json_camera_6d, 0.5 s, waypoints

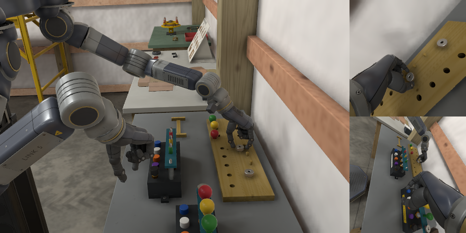R -97 115 668, 4 90 43, 47 -39 79, 15, tips 15 25 124, 16 68 126, 6 43 74, -10 40 66, -22 39 60. L 224 98 1073, 4 90 43, -96 -8 26, 18, tips 15 -24 125, 15 -71 125, 6 -43 74, -10 -40 66, -22 -39 60. Base. Camera 598, -4 -90 -43
{"right": {"position": [-0.097, 0.115, 0.668], "rotation": [-0.882, -0.165, 0.442, 0.470, -0.395, 0.789], "gripper": 0.015, "thumb": [0.015, 0.025, 0.124], "index": [0.016, 0.068, 0.126], "middle": [0.006, 0.043, 0.074], "ring": [-0.010, 0.040, 0.066], "little": [-0.022, 0.039, 0.060]}, "left": {"position": [0.224, 0.098, 1.073], "rotation": [-0.267, 0.426, -0.864, -0.963, -0.079, 0.258], "gripper": 0.018, "thumb": [0.015, -0.024, 0.125], "index": [0.015, -0.071, 0.125], "middle": [0.006, -0.043, 0.074], "ring": [-0.010, -0.040, 0.066], "little": [-0.022, -0.039, 0.060]}, "base": [0.000, 0.000, 0.000]}

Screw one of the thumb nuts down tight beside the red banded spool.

{"right": {"position": [-0.097, 0.115, 0.668], "rotation": [-0.878, -0.171, 0.447, 0.477, -0.396, 0.785], "gripper": 0.016, "thumb": [0.015, 0.025, 0.124], "index": [0.015, 0.068, 0.125], "middle": [0.006, 0.043, 0.074], "ring": [-0.010, 0.040, 0.066], "little": [-0.021, 0.039, 0.060]}, "left": {"position": [0.224, 0.103, 1.075], "rotation": [-0.266, 0.427, -0.864, -0.963, -0.078, 0.258], "gripper": 0.000, "thumb": [0.016, -0.037, 0.122], "index": [0.016, -0.060, 0.124], "middle": [0.006, -0.043, 0.072], "ring": [-0.010, -0.040, 0.064], "little": [-0.021, -0.039, 0.058]}, "base": [0.000, 0.000, 0.000]}
